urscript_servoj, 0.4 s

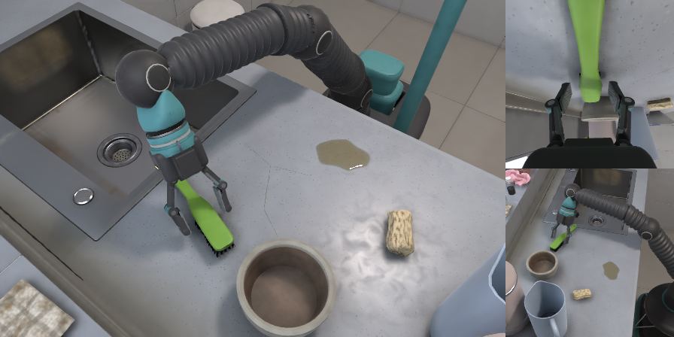R joints 7 34 45 31 93 -73, 732 39 831, 18 50 -85, -94 34 1, 63. Torso joints 134. Camera 950 299 1396, -48 -36 -80, -59 81 0
servoj([0.1238, 0.5925, 0.7918, 0.5482, 1.6165, -1.2793])
rq_move(87)
set_torso([0.134])

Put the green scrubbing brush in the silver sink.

servoj([0.1186, 0.5864, 0.8132, 0.5458, 1.5987, -1.2834])
